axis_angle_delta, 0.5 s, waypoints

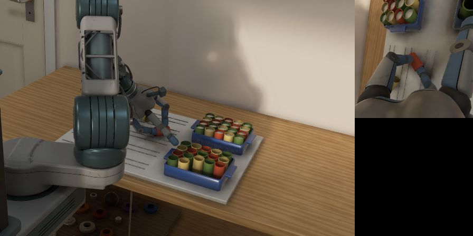R 558 -116 48, 48 -42 -77, -58 51 -64, 16, tips 0 -17 158, 124 0 138, 0 18 158, -124 0 138. Base. Camera -736 -620 764, 85 29 -44, 37 -93 9

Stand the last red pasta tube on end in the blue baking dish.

position: 0.0 0.0 0.4; rotation: -0.45 0.04 -0.89 0.6; gripper: 0.1; thumb: 0.0 0.7 -0.1; index: 0.0 0.0 0.1; middle: 0.0 -0.6 -0.1; ring: 0.1 0.0 0.1
base: 0.0 0.0 0.0
